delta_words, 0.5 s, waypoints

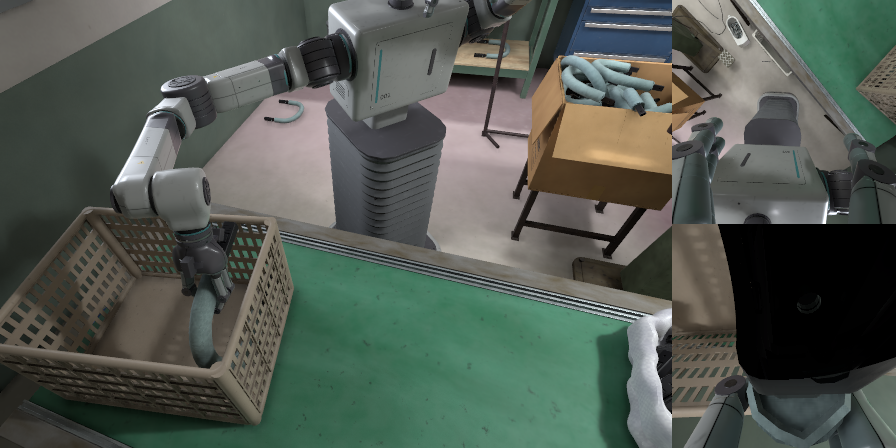R -275 604 363, -4 95 -30, 99 0 -13, 0, tips 0 3 139, 12 2 143, -12 2 144. L 230 251 817, 0 100 0, -90 0 -44, 126, tips 0 75 145, 12 -74 147, -12 -74 147. Camera 891, -5 73 68, 100 6 0

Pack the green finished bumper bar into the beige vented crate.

R down 21 tipaway 0t500518488i500482490m500482490 L right 0 tipaway 0
